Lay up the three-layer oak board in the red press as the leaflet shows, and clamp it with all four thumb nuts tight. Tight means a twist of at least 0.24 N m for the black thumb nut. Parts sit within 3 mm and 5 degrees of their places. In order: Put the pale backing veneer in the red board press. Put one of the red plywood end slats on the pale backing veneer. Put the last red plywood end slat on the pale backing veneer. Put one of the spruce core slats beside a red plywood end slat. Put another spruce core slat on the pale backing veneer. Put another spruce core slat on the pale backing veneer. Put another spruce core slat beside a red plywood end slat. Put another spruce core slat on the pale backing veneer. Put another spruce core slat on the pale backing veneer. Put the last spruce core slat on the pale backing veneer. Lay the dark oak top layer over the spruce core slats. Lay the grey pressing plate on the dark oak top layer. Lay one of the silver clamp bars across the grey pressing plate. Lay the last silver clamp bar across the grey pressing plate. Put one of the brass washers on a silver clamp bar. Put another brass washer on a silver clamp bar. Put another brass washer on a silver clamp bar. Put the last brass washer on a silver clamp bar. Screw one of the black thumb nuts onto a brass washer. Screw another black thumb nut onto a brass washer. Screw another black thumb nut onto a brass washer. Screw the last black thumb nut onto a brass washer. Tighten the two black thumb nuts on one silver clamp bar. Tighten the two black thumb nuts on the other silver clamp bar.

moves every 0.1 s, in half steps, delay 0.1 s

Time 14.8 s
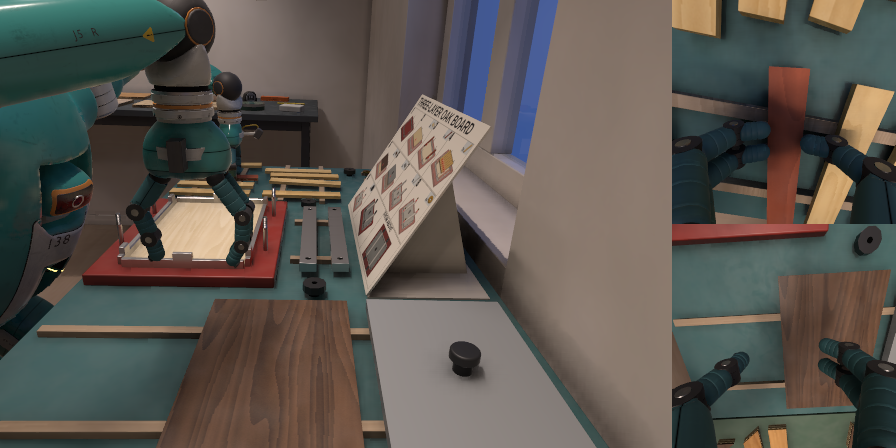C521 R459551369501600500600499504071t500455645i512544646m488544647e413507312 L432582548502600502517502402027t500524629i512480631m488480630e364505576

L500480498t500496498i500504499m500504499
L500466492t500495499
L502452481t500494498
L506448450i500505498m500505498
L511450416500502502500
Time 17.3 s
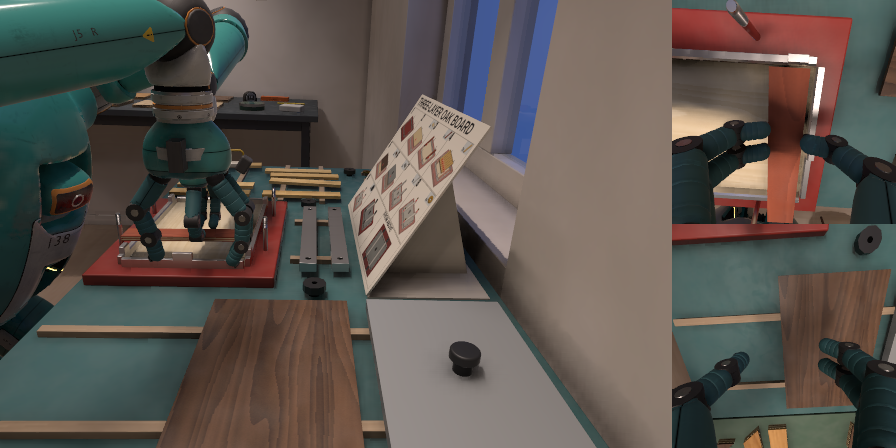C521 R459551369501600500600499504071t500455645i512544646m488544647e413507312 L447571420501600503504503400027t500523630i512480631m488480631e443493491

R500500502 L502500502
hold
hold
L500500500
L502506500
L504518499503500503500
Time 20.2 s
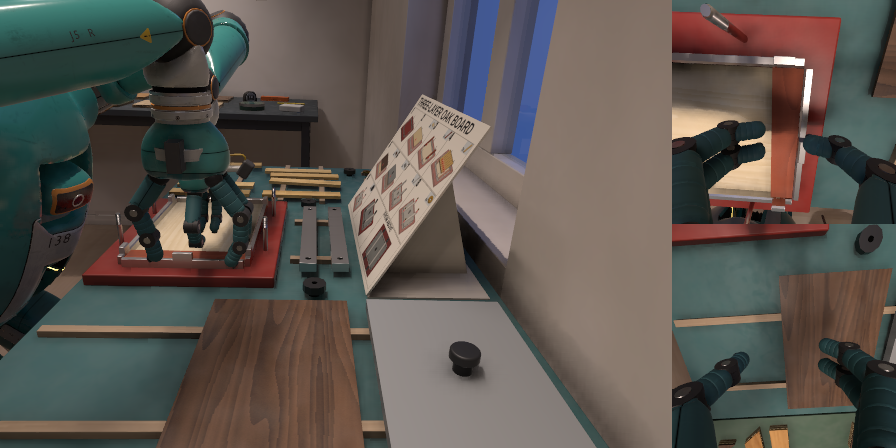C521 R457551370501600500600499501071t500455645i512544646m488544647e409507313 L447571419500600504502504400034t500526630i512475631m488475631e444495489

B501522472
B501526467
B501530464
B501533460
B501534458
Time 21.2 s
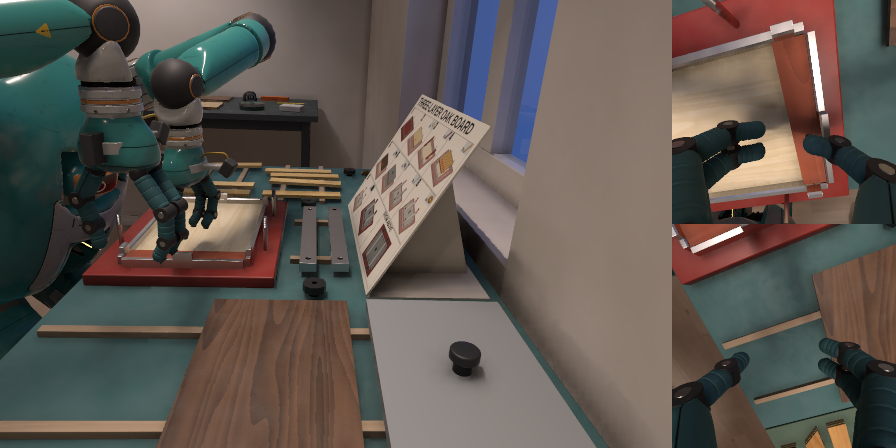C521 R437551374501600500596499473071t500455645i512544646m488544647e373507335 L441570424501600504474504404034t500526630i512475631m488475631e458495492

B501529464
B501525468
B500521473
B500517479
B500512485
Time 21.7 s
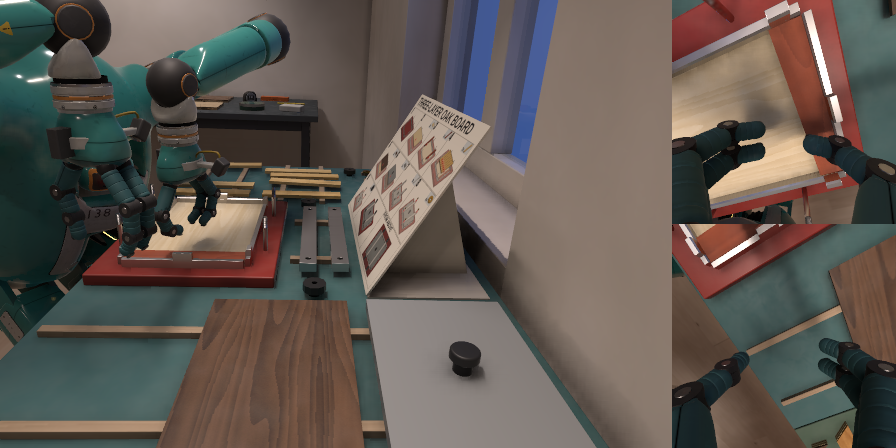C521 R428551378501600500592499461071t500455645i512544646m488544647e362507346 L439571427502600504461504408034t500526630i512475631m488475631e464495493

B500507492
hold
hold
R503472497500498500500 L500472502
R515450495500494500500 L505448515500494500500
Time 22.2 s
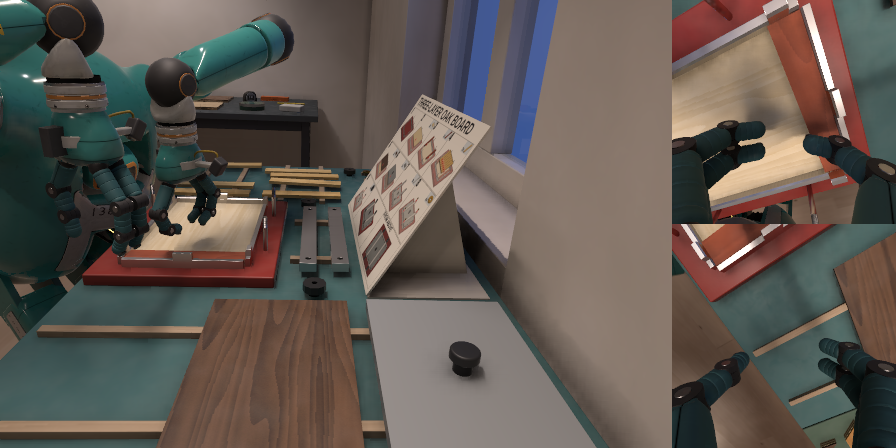C521 R427550379500600500592500460071t500455645i512544646m488544647e361507348 L438570428502600504460504408034t500526630i512475631m488475631e465493493

R554472486500478500500 L520456555498480500500
R593508474498462502500 L532482593498468500500
R611526466498456502500 L540496612500462500500e532476610
R607530467498456500500 L541500616500460500500
R584524472498464500500 L539500614500458498500
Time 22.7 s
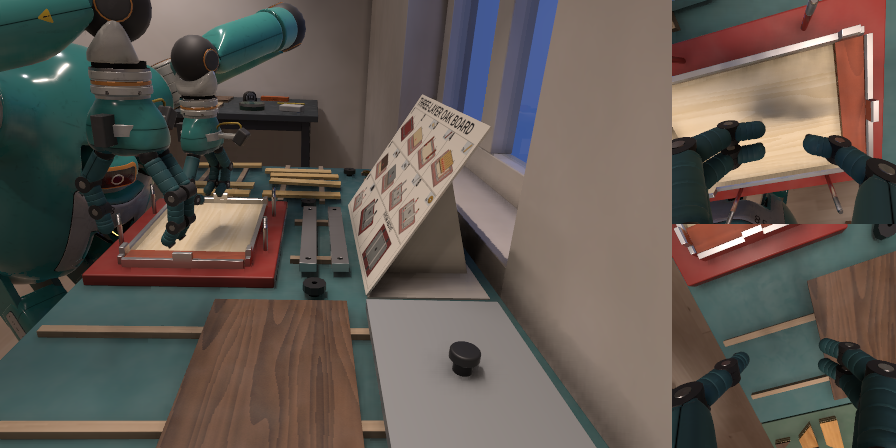C521 R448548373500600501599501487071t500455645i512544646m488544647e382512351 L446562449501600503484503401034t500526630i512475631m488475631e472487518

R559516481498474500500e547506519 L541500614500458500500
R532508489498486498500 L548500610500458500500
L557500606500458500500e492508626
L565500603500458500500e481510623
R500500500 L572500597500456500500e475516614
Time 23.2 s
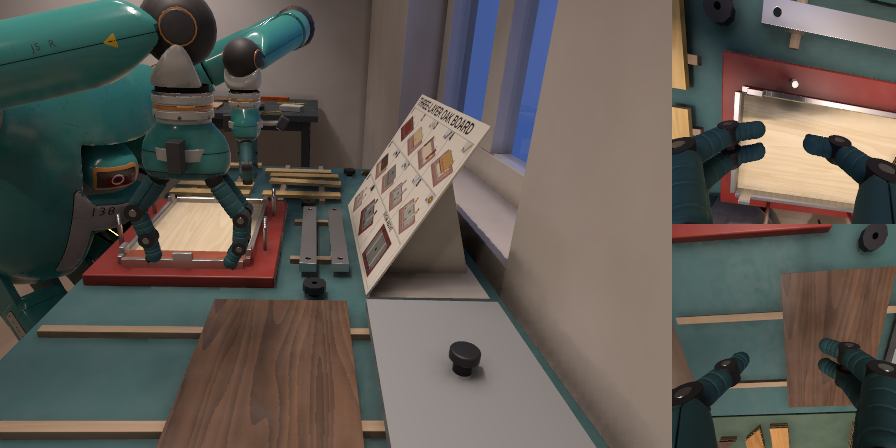C521 R459551369500600500600500504071t500455645i512544646m488544647e388512354 L461562482501600501528501404034t500526630i512475631m488475631e471488554

L579500592500456500500e470520600
L584500588500456500500e468522589
L586500586500456500500e467522577
L584500586500456500500
L585502584500456500500
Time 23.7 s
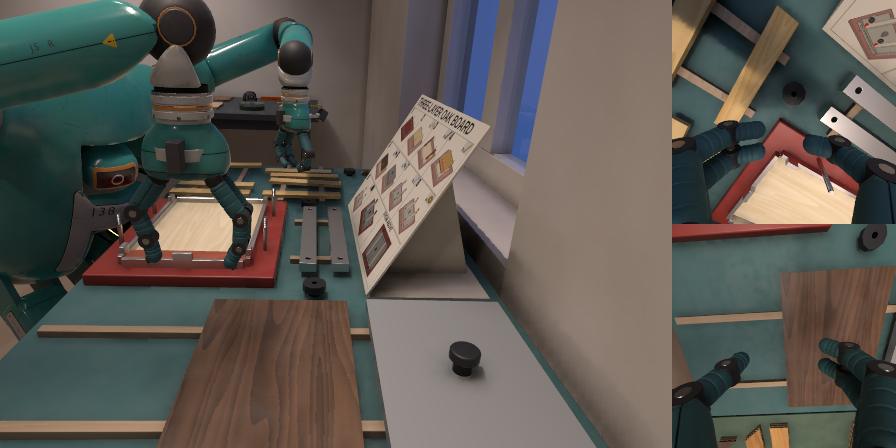C521 R459551369500600500600500504071t500455645i512544646m488544647e388513354 L484562507499600500566500425034t500526630i512475631m488475631e462494578

L589504581500456500500
L595510574500456500500
L600516567500456500500
L604522556500458500500e514506487
L606526547500460500500e524502470
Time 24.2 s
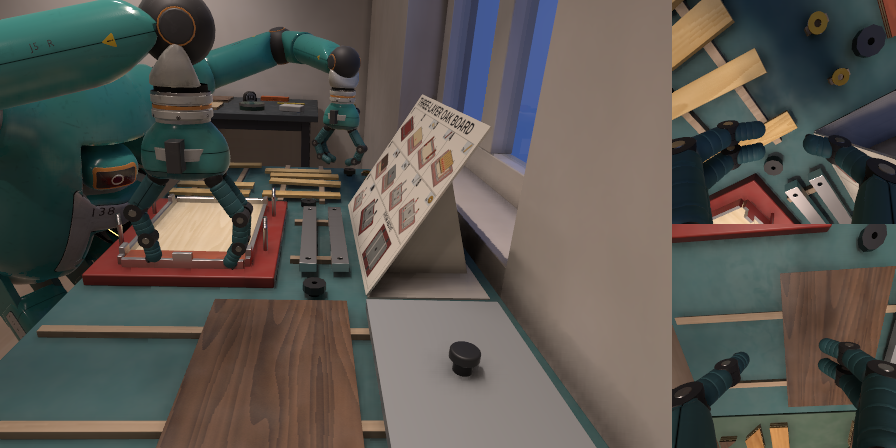C521 R459551369500600500600500504071t500455645i512544646m488544647e388512354 L507565525498600499589501455034t500526630i512475631m488475631e461498582

R500502500 L609530540500462500500
L608534538500462500500
L606532535500462498500
L599530534500466498500
L584524527500472500500
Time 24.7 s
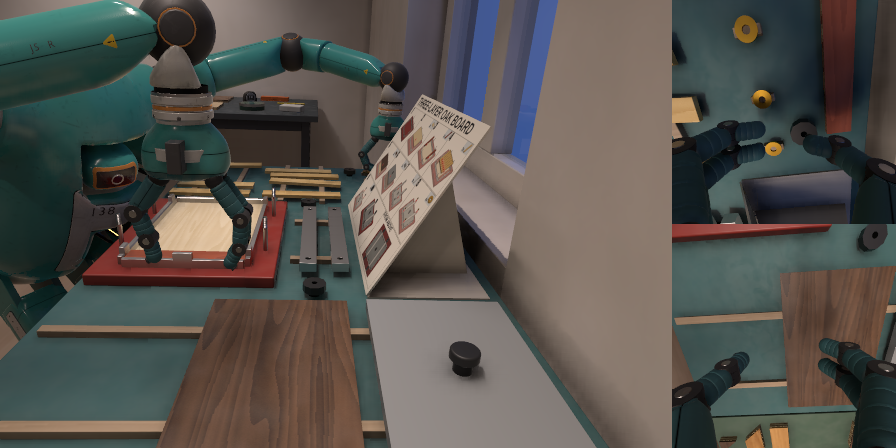C521 R459551369500600500600500504071t500455645i512544646m488544647e388512354 L539574538498600498600502493034t500526630i512475631m488475631e472504567

L565520517500478500500
L536512507500488498500
L513504501
hold
hold
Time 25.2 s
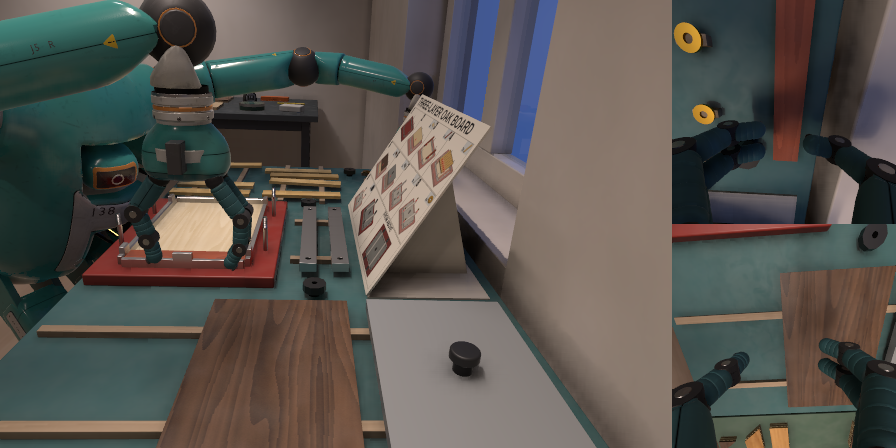C521 R459551369500600500600500504071t500455645i512544646m488544647e388512354 L548577541498600497600502504034t500526630i512475631m488475631e477510558

hold
hold
L502500500
hold
hold
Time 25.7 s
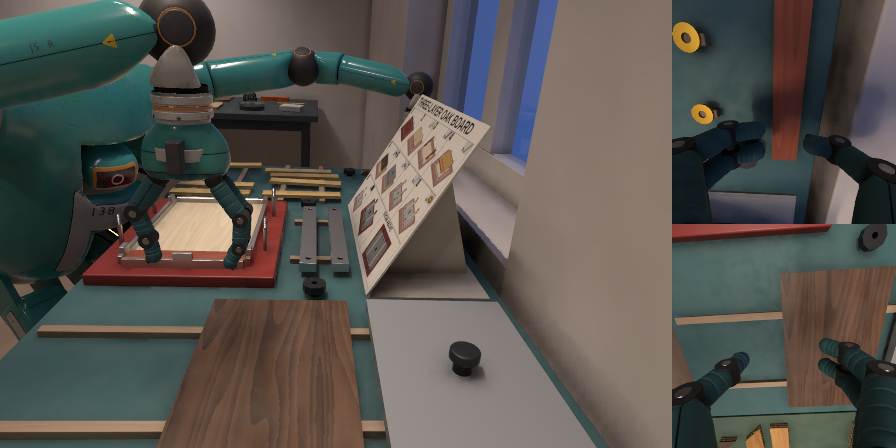C521 R459551369500600500600500503071t500455645i512544646m488544647e388512354 L548577541498600498600502503034t500526630i512475631m488475631e477510558

L502516502502498500500
L503532505
L501536506
L500530502
L500518498
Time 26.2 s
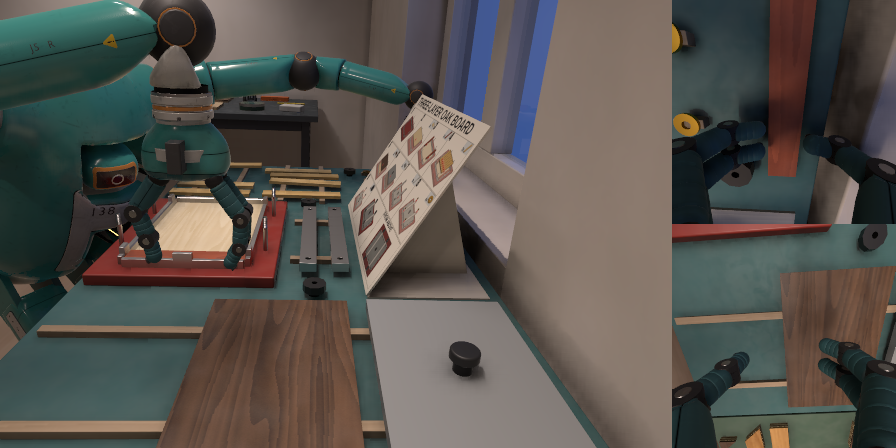C521 R459551369500600500600500504071t500455645i512544646m488544647e388513354 L549584542498600498600502504034t500526630i512475631m488475631e477513558

hold
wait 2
Lt500493500i500505500m500505500
hold
Lt500495500i500505500m500505500
Lt500499499i500501499m500500499
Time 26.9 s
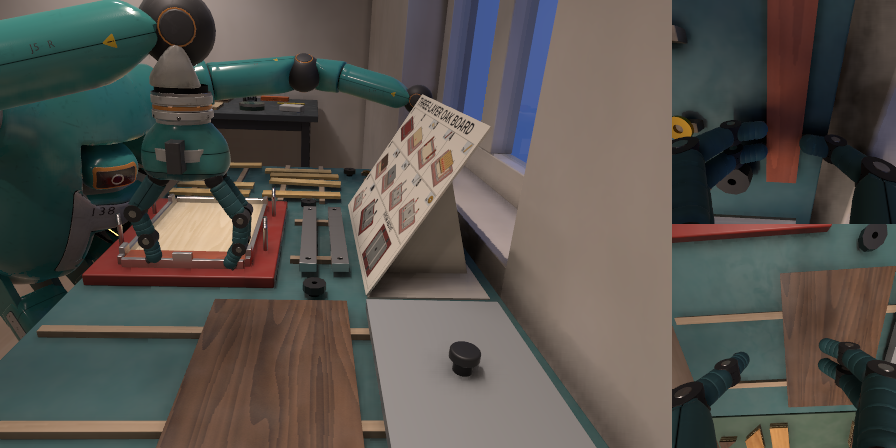C521 R459551369500600500600500503071t500455645i512544646m488544647e388512354 L549584542499600498600501504027t500522630i512478631m488478631e477513558

Lt500497497i500502498m500502498
hold
L500496500t500496498i500503499m500503499
L500486500
L498472498t500495498i500504499m500504499
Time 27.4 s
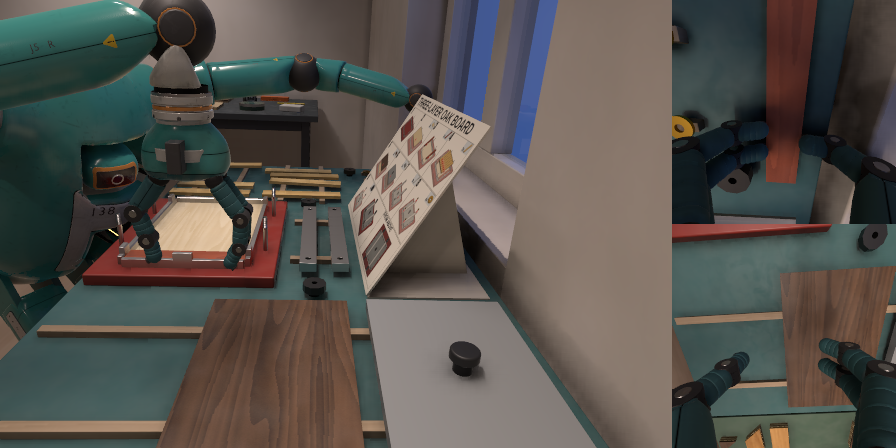C521 R459551369500600500600500503071t500455645i512544646m488544647e388513354 L549583542499600498600501504027t500522629i512478631m488478630e477513558

L491456496500504500500
L470446486500518500500
L440444470500536500500
L416442459502548500500e460446560
L404440453502554500500e458452554
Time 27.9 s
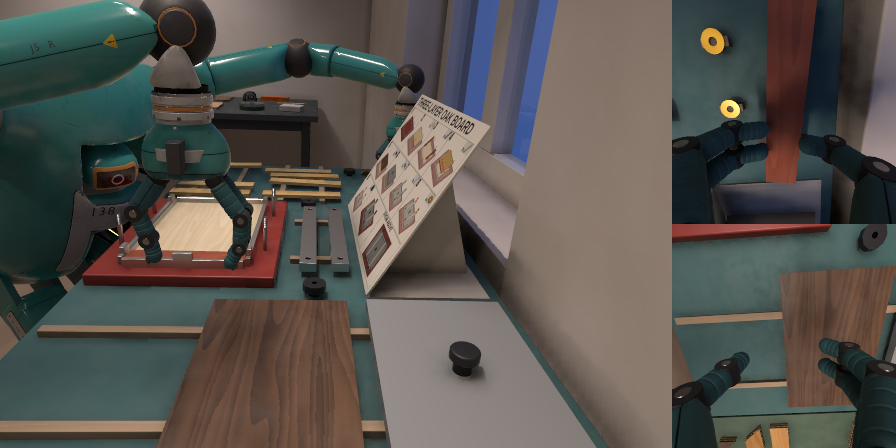C521 R459551369500600500600500503071t500455645i512544646m488544647e388512354 L534568534499600499597501475027t500522629i512478631m488478631e471502568

L399444448500560500500e461464547
L394452445500562500500
L392464443500564502500
L389478442500566502500
L387488440500566502500
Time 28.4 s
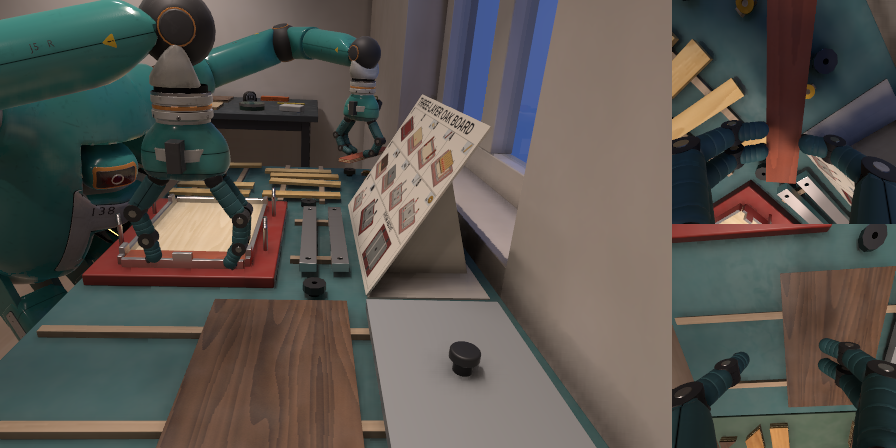C521 R459551369500600500600500503071t500455645i512544646m488544647e388512354 L507558520500600500570500429027t500522629i512478631m488478631e462495579

L385496441500566502500
L385500441500568502500
L385500441500568502500e506482478
L385500439501568504500
L387502438501566504500
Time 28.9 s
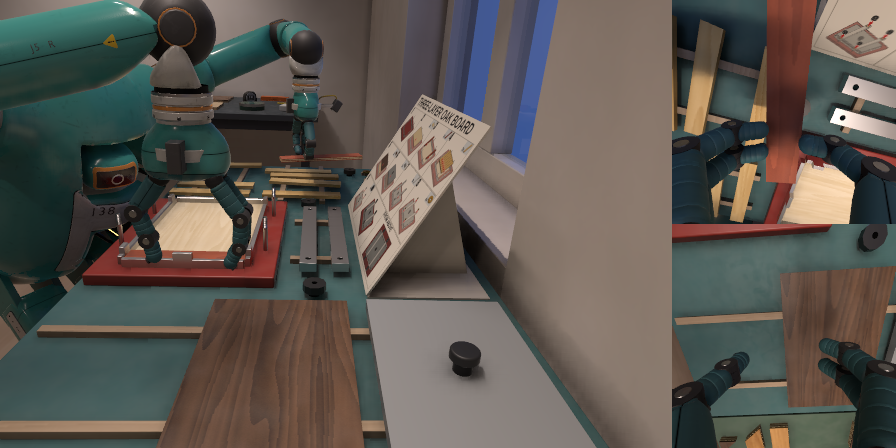C521 R459551369500600500600500504071t500455645i512544646m488544647e388513354 L476557504500600502513502401027t500522629i512478631m488478631e462492576

L387502438501566504500
L387500440501566504500e524472431
L399500448500560502500e519470428
L419502458500546502500e517478435
L451500472499528504500e511488455
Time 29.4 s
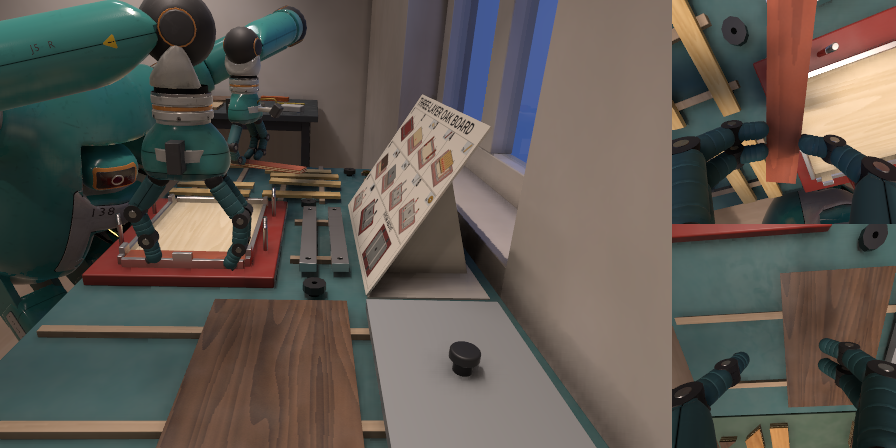C521 R459551369500600500600500503071t500455645i512544646m488544647e388513354 L448557490500600503458503409027t500522629i512478631m488478631e468485559

L479500488498512502500
hold
hold
L502500500500500502500
hold
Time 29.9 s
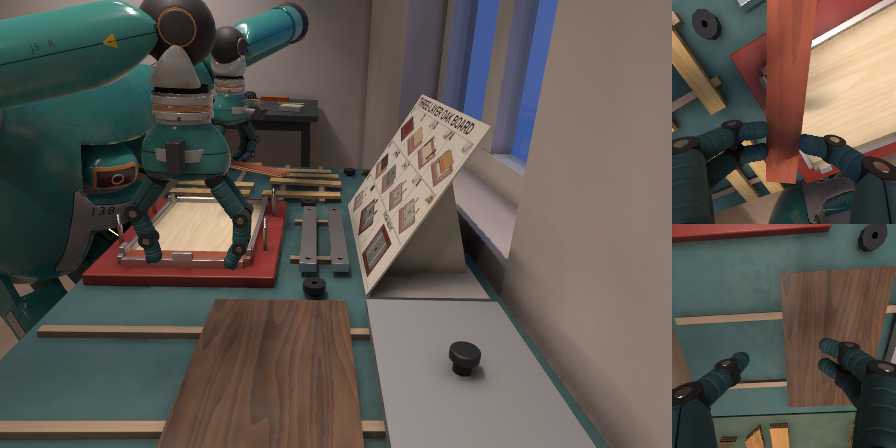C521 R459551369500600500600500504071t500455645i512544646m488544647e388512354 L445557488499600503453502412027t500522629i512478631m488478631e469485556

L500500500
B500499501
B500496507
B501490516
B501484524
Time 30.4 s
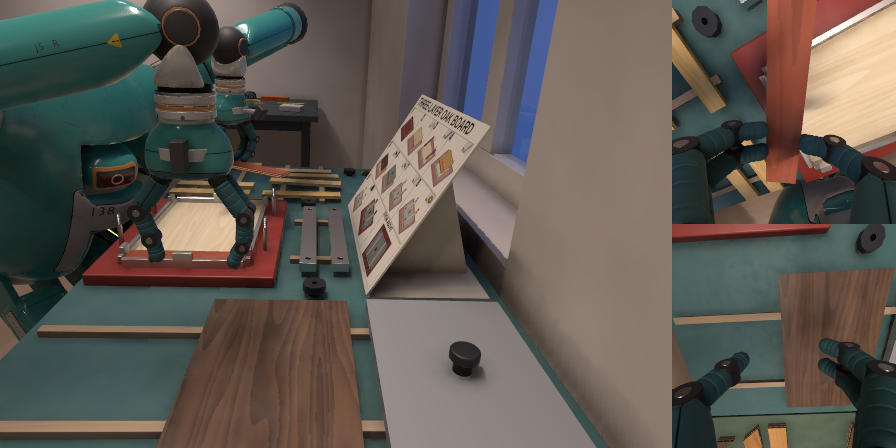C521 R462551370500600500600500507071t500455645i512544646m488544647e391512353 L444557489499600502456502410027t500522629i512478631m488478631e466485557

B501479531
B502475538
B502471544
B502468548
B503466551
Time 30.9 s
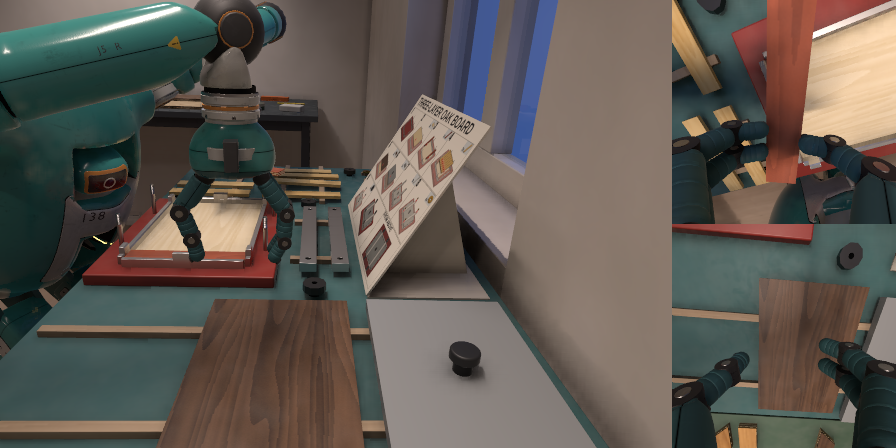C521 R473551373500600500598500521071t500455645i512544646m488544647e406512346 L439557488498600502469502405027t500522629i512478631m488478631e450485559

B503465553
B503465554
B503465553
B503466551
B503469548
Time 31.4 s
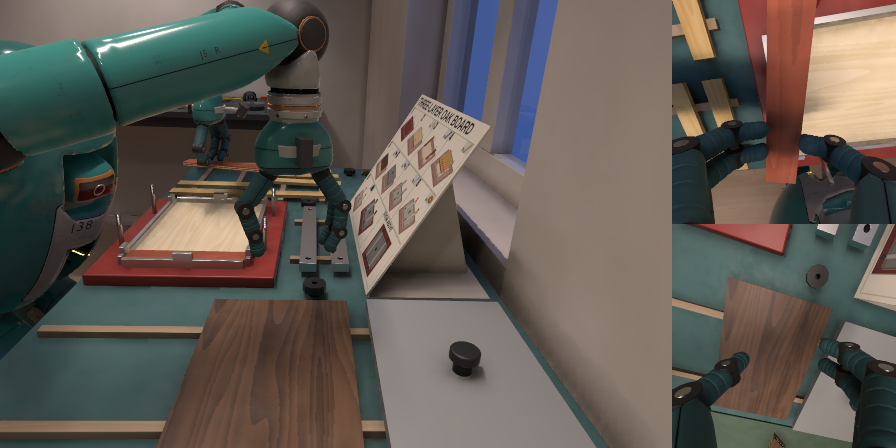C521 R489551381500600500592500540071t500455645i512544646m488544647e429512340 L433557486498600502489502401027t500522629i512478631m488478631e429485558

B502472544
B501475538
B501479532
B501484524
B501489516
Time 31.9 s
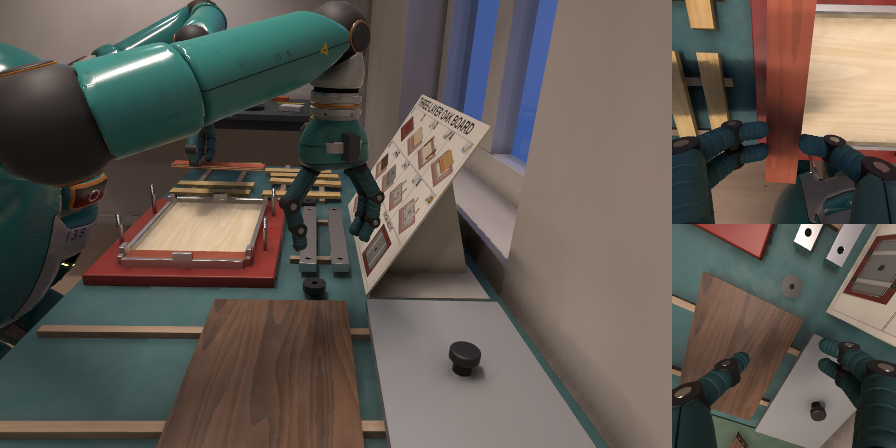C521 R499551387500600500585500552071t500455645i512544646m488544647e445512339 L428557484498600502503502400027t500522629i512478631m488478631e415485555

B501495508
hold
hold
hold
hold
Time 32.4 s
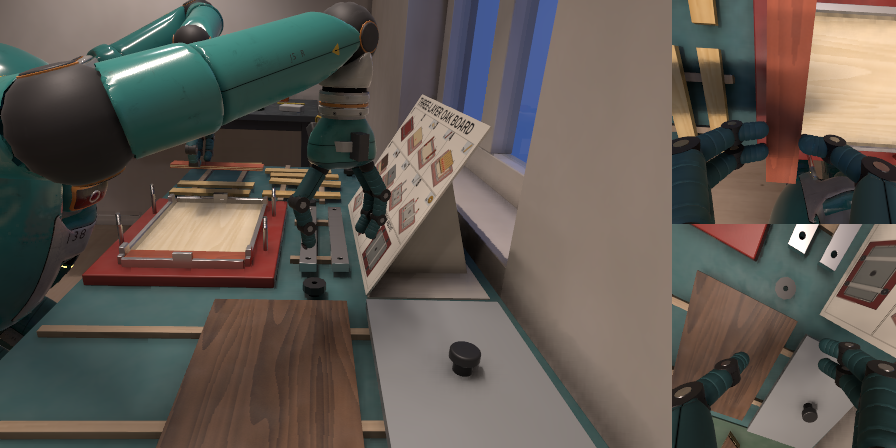C521 R500551389500600500584500554071t500455645i512544646m488544647e447512339 L428557484498600502504502400027t500522629i512478631m488478631e414485555

L500502498
L500516498
L499532496502500500500
L499542494
L498544492502500500500
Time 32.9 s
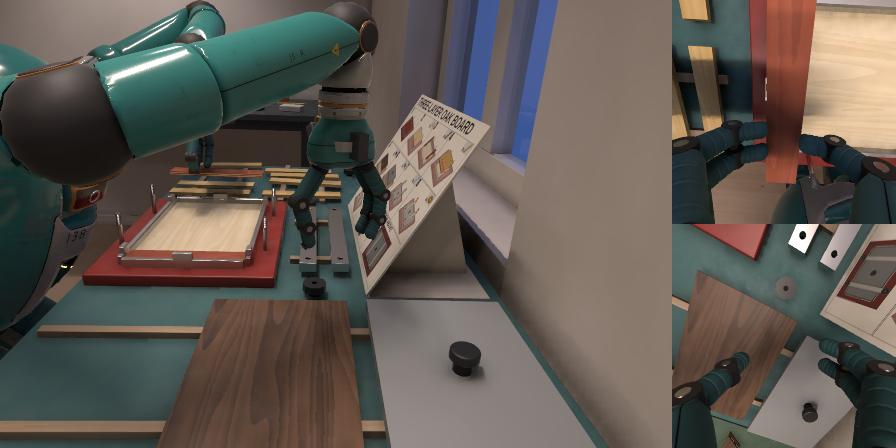C521 R500551388500600500584500554071t500455645i512544646m488544647e447512339 L428564483498600503504503400027t500522629i512478631m488478631e417487553

L501540494
L501534496
L500520498
hold
L500498500502500498500
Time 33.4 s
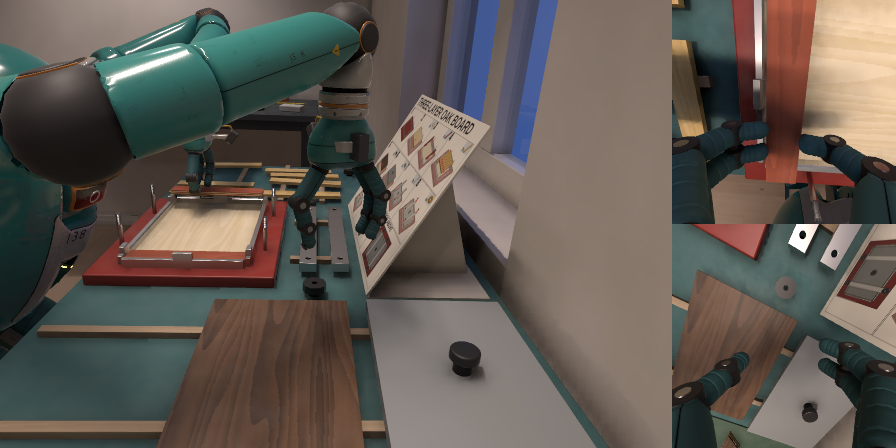C521 R500551388500600500584500554071t500455645i512544646m488544647e447512339 L428571482498600503504503400027t500522629i512478631m488478631e421490551

hold
L500500498500500500500
L500502500
L500512502e502500498
L500524502498500500500
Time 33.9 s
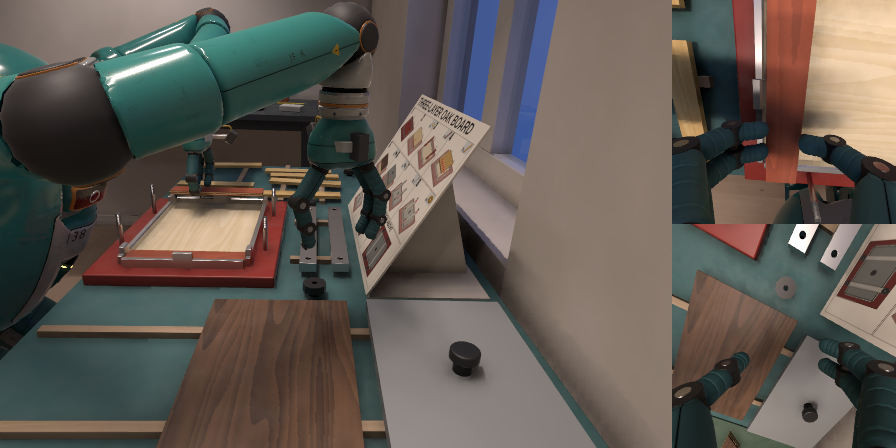C521 R500551388500600500584500554071t500455645i512544646m488544647e447512339 L428572482498600504505504400027t500522629i512478631m488478631e421490551

L498526500
L498522502
L499514506
L500506510t500495498i500506497m500502499
L500502508
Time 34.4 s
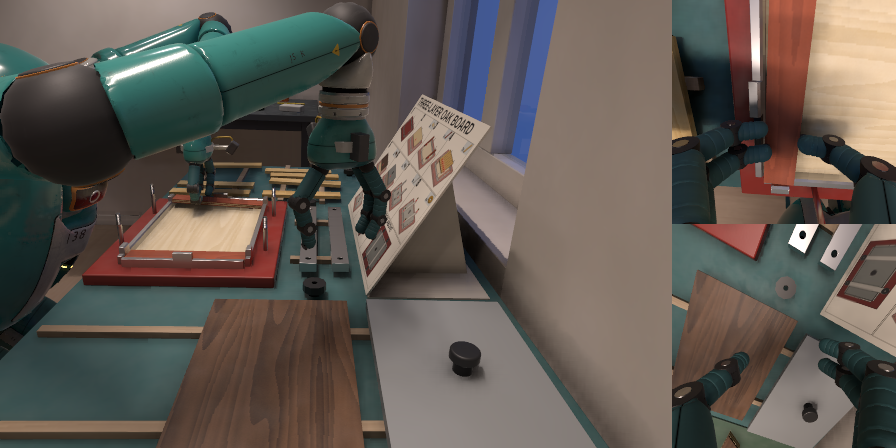C521 R500551388500600500584500554071t500455645i512544646m488544647e447512339 L428577484498600503504503400024t500521629i512477631m488482629e422493552

hold
hold
L500498502t500498499i500503499
Lt500500499i500500501
L500498502t500502500i500498500m500498500
